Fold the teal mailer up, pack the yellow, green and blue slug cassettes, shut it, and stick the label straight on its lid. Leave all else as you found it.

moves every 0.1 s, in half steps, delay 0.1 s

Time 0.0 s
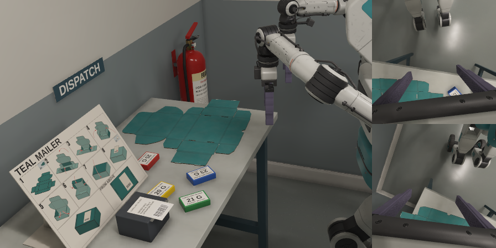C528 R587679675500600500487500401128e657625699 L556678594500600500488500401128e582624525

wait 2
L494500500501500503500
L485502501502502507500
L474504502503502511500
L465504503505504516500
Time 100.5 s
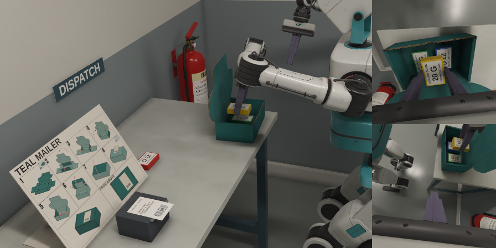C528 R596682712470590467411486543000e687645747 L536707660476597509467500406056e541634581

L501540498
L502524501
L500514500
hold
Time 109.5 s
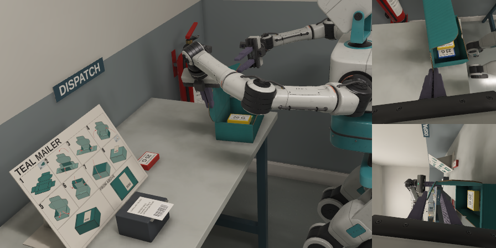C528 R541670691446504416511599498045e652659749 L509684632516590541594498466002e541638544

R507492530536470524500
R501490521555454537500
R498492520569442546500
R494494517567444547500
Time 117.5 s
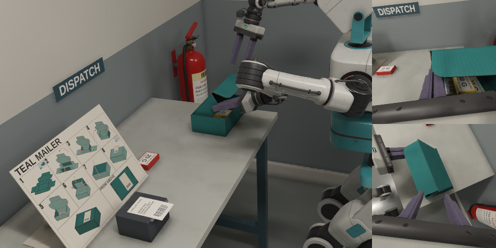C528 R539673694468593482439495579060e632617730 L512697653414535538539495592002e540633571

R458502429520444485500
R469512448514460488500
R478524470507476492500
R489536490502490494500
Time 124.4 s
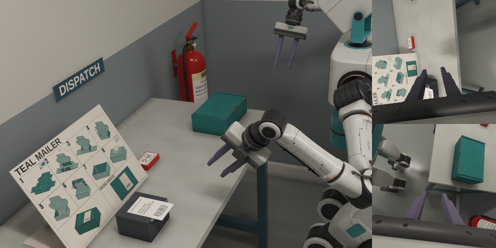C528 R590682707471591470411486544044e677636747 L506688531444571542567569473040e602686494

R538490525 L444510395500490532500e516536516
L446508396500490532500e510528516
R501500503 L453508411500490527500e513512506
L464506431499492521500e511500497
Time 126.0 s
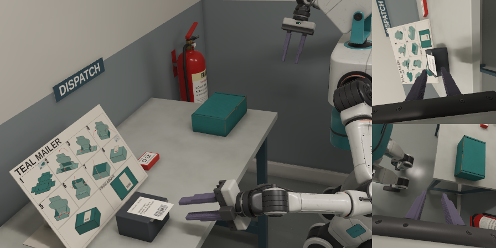C528 R596680711470590467411486543044e687643747 L482702506414530541527595487031e610699500

L448516523504498512500
L453508522502500507500
L463502517
L475502511
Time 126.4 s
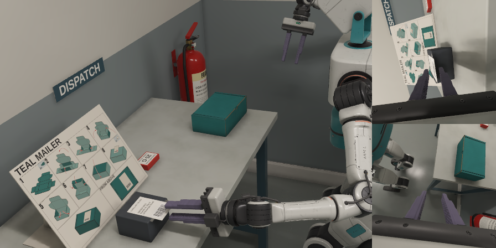C528 R596680711470590467411486543044e687643747 L471705511411521541519598491030e603701502

L487500506500500500500
L495500503
hold
L500500500500498500470
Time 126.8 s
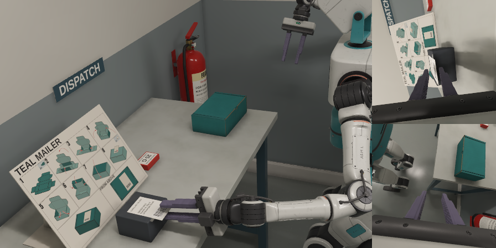C528 R596680711470590467411486543044e687643747 L468705512411521541519598491030e600700503

hold
hold
hold
hold
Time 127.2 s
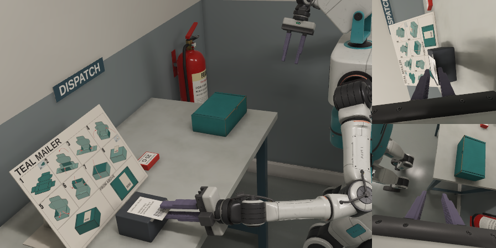C528 R596680711470590467411486543044e687643747 L468705512411521541519598491014e601700502

hold
hold
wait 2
L500502500500502500500
L502504501
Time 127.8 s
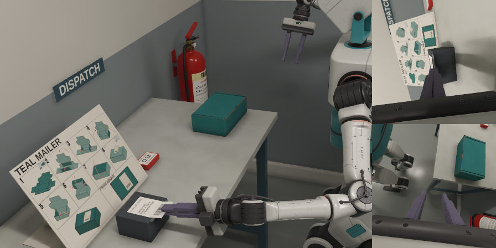C528 R596680711470590467411486543044e687643747 L468705512411521541519598491000e601700502

hold
hold
L505496497
L512486496
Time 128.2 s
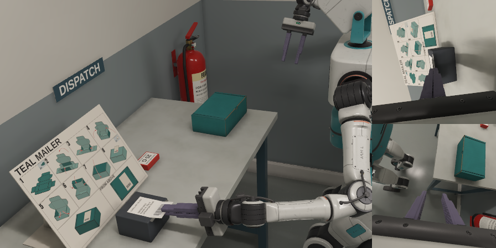C528 R596680711470590467411486543044e687643747 L468705512411520541518598491000e601701503

R502500501 L527468488499500497500
L542454480497500495500
L557448474497500491500e540472475
L566444471496502488500e543470478
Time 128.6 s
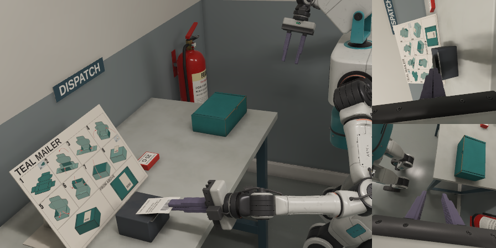C528 R596680712470590467411486543044e687643747 L476698509412524540522597490000e606697500

L570442479494502487500e546470481
L568446497495500490500
L546458538496500492500
L522470581497502495500e520482492
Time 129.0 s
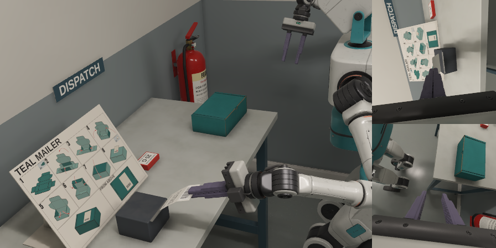C528 R597680712470590467411486543044e687643747 L490686507414533539530594486000e616691495

L504478609e504484493
L498482621501502498500e492480491
L497482625e481476487
L499482624e470474488
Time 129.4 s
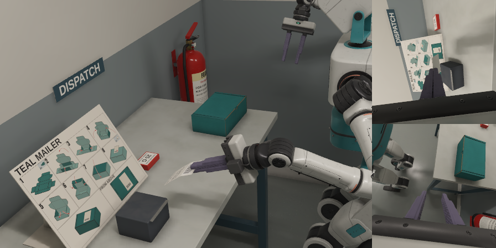C528 R596680712470590467411486543044e687643747 L491681531415535540532594485000e618686493

L499482624500502500500e453474491
L498482623e437472494
L498484623501502498500e423466496
L498482623e409452502
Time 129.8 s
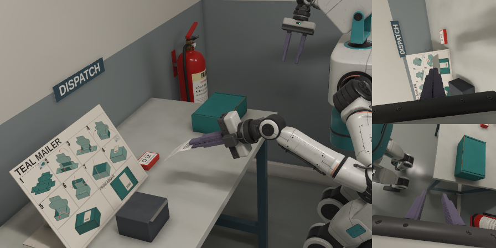C528 R596680712470590467411486543044e687643747 L491677558416536540532593484000e608680491

L498482623e398434509
L498482621e393406518
L498482621501500498500e389388531
L500484622501502498500e388388554
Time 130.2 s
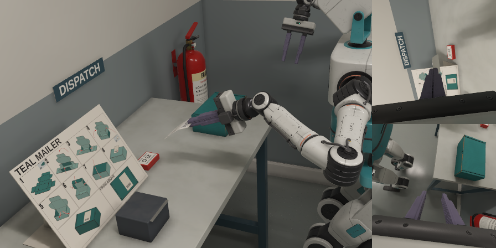C528 R596680711470590467411486543044e687643747 L490673585416536540533593484000e586665493

L506488622501502498500e395400571
L520496620501502498500e404414587
L535506617e414428596
L547512612500502500500e423438605
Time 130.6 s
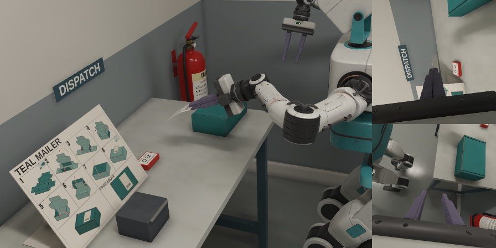C528 R596680712470590467411486543044e687643747 L493672612417538541534593483000e562643507

L554518610499502497500e432446619
L558518612e439458627
L558520612501502498500e451470636
L559520610e467470641
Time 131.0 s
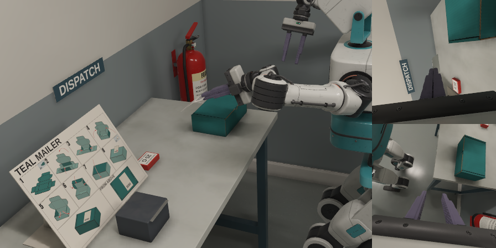C528 R596680712470590467411486543044e687643747 L505676637418539541535592482000e547631534

L557520609498502499500e481474643
L559520610e492488640
L558520612499504497500e505498634
L556520607
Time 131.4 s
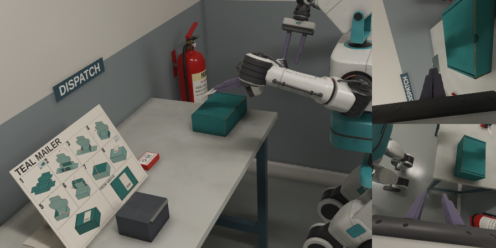C528 R596680712470590467411486543044e687643747 L517680661418540542535592481000e542626565

L547514589
L536512564
L519506533
L507502511
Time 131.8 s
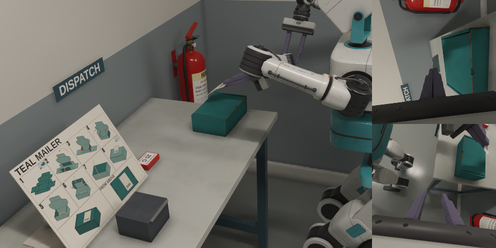C528 R596680712470590467411486543044e687643747 L526683678419541542536591481000e545628588

hold
hold
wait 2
L498498499
hold
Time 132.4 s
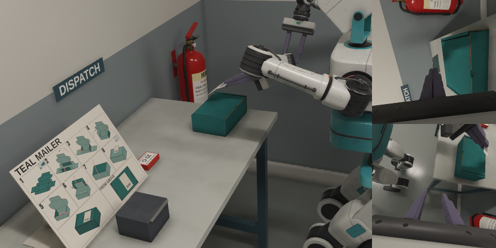C528 R596680712470590467411486543044e687643747 L526683678419540543536591481000e545629589

hold
hold
L500514500
L500530500
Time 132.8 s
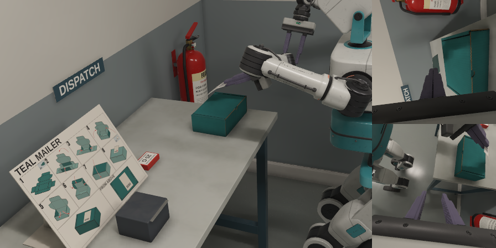C528 R596680712470590467411486543044e687643747 L526683678419540543536591481000e545629589

L500536500
L503534499
L508534496
L513538494
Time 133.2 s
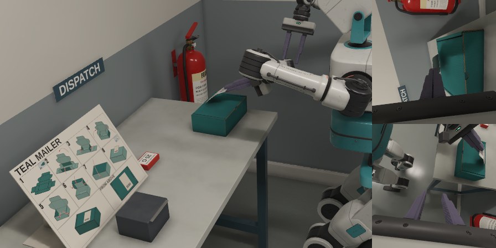C528 R596680712470590467411486543044e687643747 L526690678419540543535592481000e544632591

L515536492
L515534492
L511532493
L508528494
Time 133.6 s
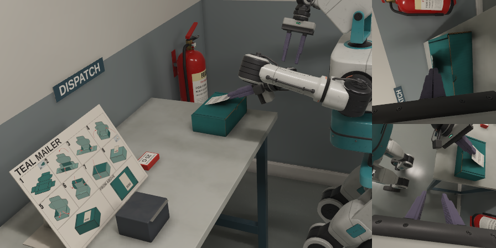C528 R596680712470590467411486543044e687643747 L529698677419540543535592481000e544637594

L505522497
L503514499500500500512
L503508499
hold
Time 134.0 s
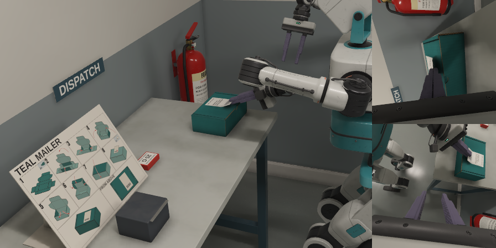C528 R596680712470590467411486543044e687643747 L530702676419540543535592481000e544640595

hold
hold
hold
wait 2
L518500491e504492506
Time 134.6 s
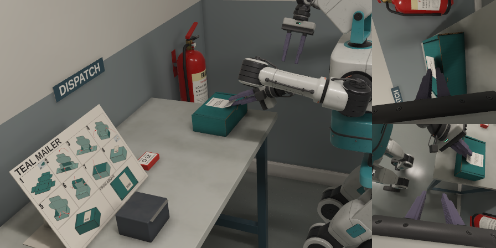C528 R596680712470590467411486543044e687643747 L530703676419540543535592481012e544640595

L533498483499500497488
L538490481496500492500
L526484485492500485500
L499486497487498477500
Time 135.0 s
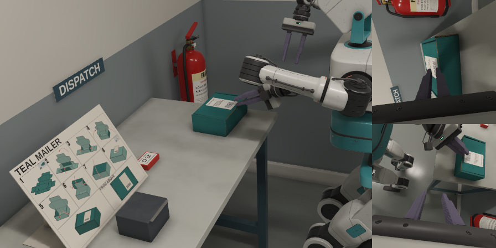C528 R597680712470590467411486543044e687643747 L536702673420542543537591480012e545639596

L472494514484498472500
L462506521483500467500
L465514518483500467500
L479524512487500475500
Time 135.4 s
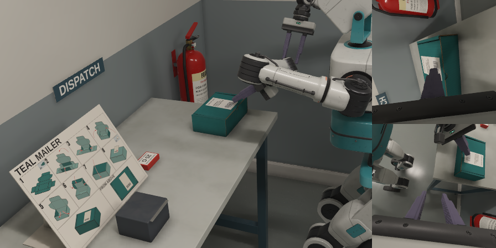C528 R596680712470590467411486543044e687643747 L532701675431562536555578471000e543635589

L492530506491502482500
L497520501
L498506499499500497500
L498492499
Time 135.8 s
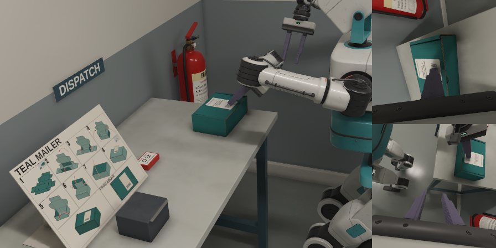C528 R597680711470590467411486543044e687643747 L530705677440574532565567465000e542637588

L492480504
L467480517
L449496527
L460516520
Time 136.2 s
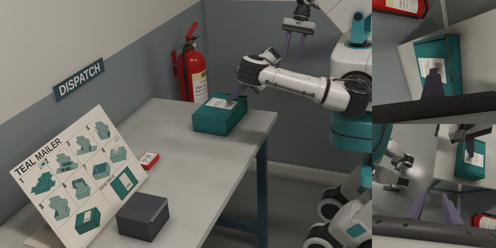C528 R597680711470590467411486543044e687643747 L526702678441574531566567465000e542636588

L484526510
L497518501
L500508500
L499494502
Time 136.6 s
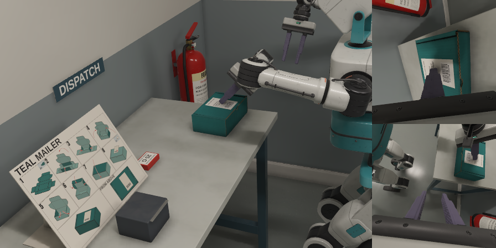C528 R597680711470590467411486543044e687643747 L521704681440574531565567466000e542639589

L492482504
L469482517
L449494527
L460514520
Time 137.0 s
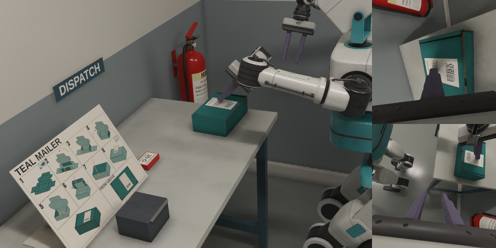C528 R597680711470590467411486543044e687643747 L518702683441574531566567465000e542638590

L485526508
L497518501
L500512500
hold
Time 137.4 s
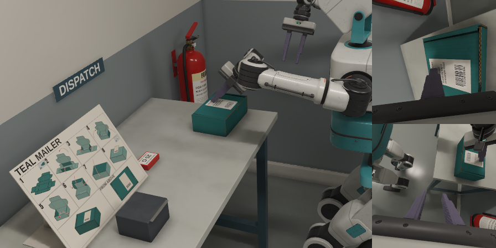C528 R597680711470590467411486543044e687643747 L513704685440574531565567466000e543641591

hold
hold
L503482499
L510450495499500497540
L538422481499500497540e508446482
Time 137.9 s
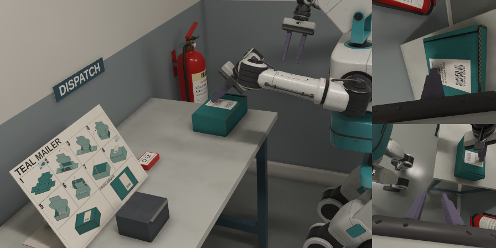C528 R596680712470590467411486543044e687643747 L513703685440574531566567465000e543640591

L571414464497500495540
L586418455498500493540
L590428451496500492531
L575442457496500494500
